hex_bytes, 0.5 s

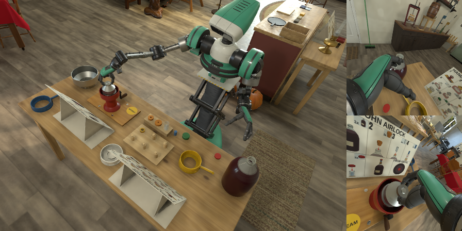R -353 946 1101, -2 100 5, -98 -1 -20, 35, tips 15 22 124, 24 71 125, 6 73 125, -10 43 56, -22 42 51. L 402 842 672, -59 59 -55, -68 0 73, 96, tips 15 12 123, 21 -106 124, 4 -106 125, -13 -107 122, -28 -104 102. Base. Camera 1182, 7 74 67, 100 -9 0

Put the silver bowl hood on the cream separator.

80D7F887683E83D7FEC8B800800800800800800800800800800800800800800800800800800800800800000800800800800800800800800800800800800800800800800800800
